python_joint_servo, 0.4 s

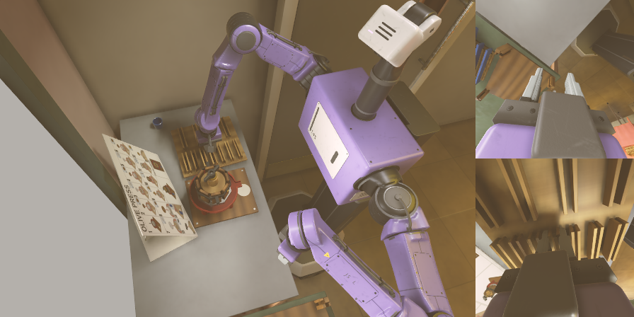R joints 130 11 2 111 -21 -23 111, 446 -273 38, 1 0 -100, -100 -5 0, 20. L joints 77 81 120 140 -33 -128 45, 332 261 260, 0 0 -100, -87 -49 0, 47. Torso joints 798. Base. Camera 541 406 1085, -16 -49 -86, -96 28 2
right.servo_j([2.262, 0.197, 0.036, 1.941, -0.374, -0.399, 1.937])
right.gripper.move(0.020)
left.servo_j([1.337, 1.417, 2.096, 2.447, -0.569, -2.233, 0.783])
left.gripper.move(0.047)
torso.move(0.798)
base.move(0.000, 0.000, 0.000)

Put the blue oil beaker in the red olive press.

right.servo_j([2.234, 0.191, 0.037, 1.926, -0.375, -0.384, 1.933])
right.gripper.move(0.000)
left.servo_j([1.335, 1.423, 2.098, 2.449, -0.572, -2.228, 0.776])
